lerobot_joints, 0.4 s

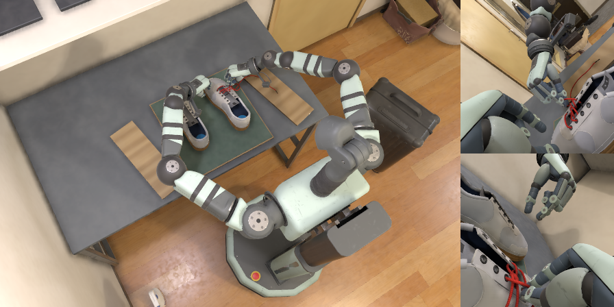R joints 100 29 55 73 -1 -27 -76, 618 -40 862, 6 40 -92, 47 80 38, 0, tips 12 35 105, 14 43 105, 6 37 56, -8 35 50. L joints 99 34 80 73 35 -31 -102, 608 71 920, 7 -28 -96, -33 90 -29, 9, tips 12 -24 105, 13 -55 106, 5 -36 62, -8 -34 55. Torso joints 640. Base. Camera -35 455 2260, 26 -23 -94, -52 -85 6
{"right_j1.pos": 100.4, "right_j2.pos": 28.9, "right_j3.pos": 54.5, "right_j4.pos": 73.4, "right_j5.pos": -1.4, "right_j6.pos": -27.1, "right_j7.pos": -76.0, "right_grip.pos": 0, "right_thumb_x.pos": 12.2, "right_thumb_y.pos": 35.4, "right_thumb_z.pos": 104.9, "right_index_x.pos": 14.0, "right_index_y.pos": 42.7, "right_index_z.pos": 105.4, "right_middle_x.pos": 5.5, "right_middle_y.pos": 37.2, "right_middle_z.pos": 55.7, "right_ring_x.pos": -8.5, "right_ring_y.pos": 34.8, "right_ring_z.pos": 49.8, "left_j1.pos": 99.2, "left_j2.pos": 34.2, "left_j3.pos": 80.4, "left_j4.pos": 72.8, "left_j5.pos": 35.3, "left_j6.pos": -31.5, "left_j7.pos": -101.7, "left_grip.pos": 12, "left_thumb_x.pos": 12.3, "left_thumb_y.pos": -23.6, "left_thumb_z.pos": 104.6, "left_index_x.pos": 12.8, "left_index_y.pos": -54.8, "left_index_z.pos": 105.7, "left_middle_x.pos": 5.1, "left_middle_y.pos": -36.4, "left_middle_z.pos": 62.3, "left_ring_x.pos": -8.4, "left_ring_y.pos": -33.5, "left_ring_z.pos": 55.3, "t1.pos": 640.4, "forward.pos": 0.0, "left.pos": 0.0, "turn_left.pos": 0.0}

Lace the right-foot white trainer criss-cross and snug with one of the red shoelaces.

{"right_j1.pos": 99.9, "right_j2.pos": 28.1, "right_j3.pos": 54.2, "right_j4.pos": 71.8, "right_j5.pos": -3.0, "right_j6.pos": -30.4, "right_j7.pos": -78.0, "right_grip.pos": 0, "right_thumb_x.pos": 13.5, "right_thumb_y.pos": 42.7, "right_thumb_z.pos": 102.7, "right_index_x.pos": 14.9, "right_index_y.pos": 36.2, "right_index_z.pos": 103.5, "right_middle_x.pos": 5.5, "right_middle_y.pos": 37.3, "right_middle_z.pos": 55.6, "right_ring_x.pos": -8.5, "right_ring_y.pos": 34.9, "right_ring_z.pos": 49.7, "left_j1.pos": 99.2, "left_j2.pos": 34.2, "left_j3.pos": 80.4, "left_j4.pos": 72.8, "left_j5.pos": 35.4, "left_j6.pos": -31.5, "left_j7.pos": -101.7, "left_grip.pos": 11, "left_thumb_x.pos": 12.1, "left_thumb_y.pos": -24.0, "left_thumb_z.pos": 103.9, "left_index_x.pos": 12.7, "left_index_y.pos": -54.6, "left_index_z.pos": 105.7, "left_middle_x.pos": 5.1, "left_middle_y.pos": -36.4, "left_middle_z.pos": 62.3, "left_ring_x.pos": -8.5, "left_ring_y.pos": -33.8, "left_ring_z.pos": 54.7, "t1.pos": 640.4, "forward.pos": -0.1, "left.pos": 0.0, "turn_left.pos": 0.0}
